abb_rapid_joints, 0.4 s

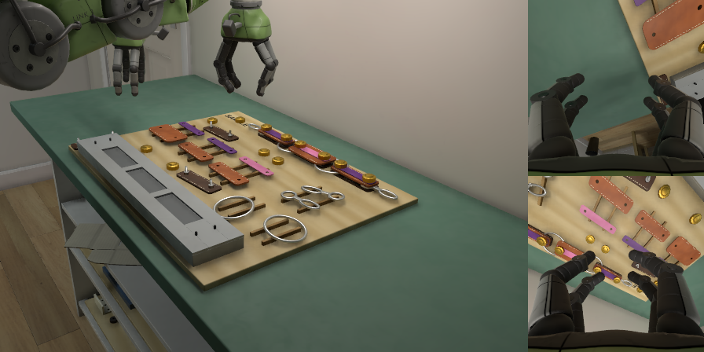R joints -19 10 79 21 126 140 20, 555 -35 167, 1 0 -100, -57 82 0, 47, tips 18 -37 147, 18 26 147, -18 26 147, -18 -26 147. L joints 12 -26 84 56 110 156 158, 442 290 111, -5 4 -100, -52 -85 -1, 91, tips 18 54 147, 18 -53 147, -18 -53 147, -18 53 147. Torso joints 699. Base. Camera -8 -856 442, 54 72 -43, 81 -59 2
T_ROB_R: MoveAbsJ [-19.0,10.1,78.6,20.9,125.6,140.4,20.1], vmax, fine, tool0;
T_ROB_R: g_MoveTo 46.7;
T_ROB_R: Set_thumb [18.4,-36.7,147.0];
T_ROB_R: Set_index [18.4,26.0,147.1];
T_ROB_R: Set_middle [-18.4,26.0,147.1];
T_ROB_R: Set_ring [-18.4,-26.3,147.1];
T_ROB_L: MoveAbsJ [12.4,-26.0,83.6,56.0,109.6,156.3,157.5], vmax, fine, tool0;
T_ROB_L: g_MoveTo 90.6;
T_ROB_L: Set_thumb [18.4,53.5,146.8];
T_ROB_L: Set_index [18.4,-53.1,146.6];
T_ROB_L: Set_middle [-18.4,-53.1,146.6];
T_ROB_L: Set_ring [-18.4,53.0,146.6];
Set_torso [698.5];
Set_base [0.0,0.0,0.0];

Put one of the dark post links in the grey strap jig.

T_ROB_R: MoveAbsJ [-18.9,-1.0,86.0,23.3,127.1,138.4,8.8], vmax, fine, tool0;
T_ROB_R: g_MoveTo 21.1;
T_ROB_R: Set_thumb [18.4,-20.4,144.4];
T_ROB_R: Set_index [18.4,8.3,141.9];
T_ROB_R: Set_middle [-18.4,8.3,141.9];
T_ROB_R: Set_ring [-18.4,-8.5,141.9];
T_ROB_L: MoveAbsJ [3.8,-27.8,78.5,61.0,111.8,152.9,156.5], vmax, fine, tool0;
T_ROB_L: g_MoveTo 91.6;
T_ROB_L: Set_thumb [18.4,53.8,146.7];
T_ROB_L: Set_index [18.4,-54.1,146.7];
T_ROB_L: Set_middle [-18.4,-54.1,146.7];
T_ROB_L: Set_ring [-18.4,54.1,146.7];
Set_base [0.0,0.1,0.0];
